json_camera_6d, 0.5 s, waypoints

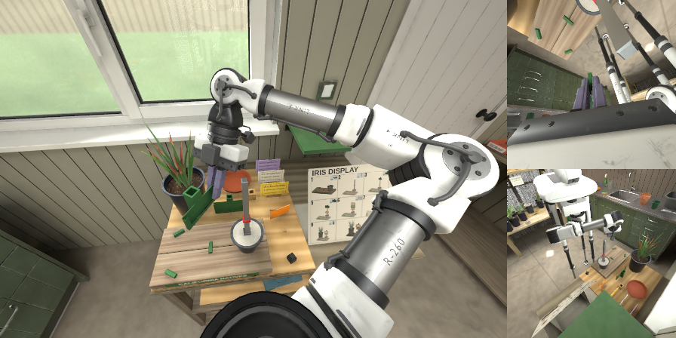R -92 53 414, -22 93 29, 88 32 -36, 7. Base. Head 9 42. Camera 682, 0 -74 -67
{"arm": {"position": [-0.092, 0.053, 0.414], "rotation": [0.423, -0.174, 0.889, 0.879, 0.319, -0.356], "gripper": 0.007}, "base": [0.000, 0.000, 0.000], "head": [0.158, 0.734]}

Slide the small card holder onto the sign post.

{"arm": {"position": [-0.093, 0.053, 0.414], "rotation": [0.423, -0.174, 0.889, 0.879, 0.318, -0.356], "gripper": 0.000}, "base": [0.003, -0.011, 0.000], "head": [0.159, 0.734]}
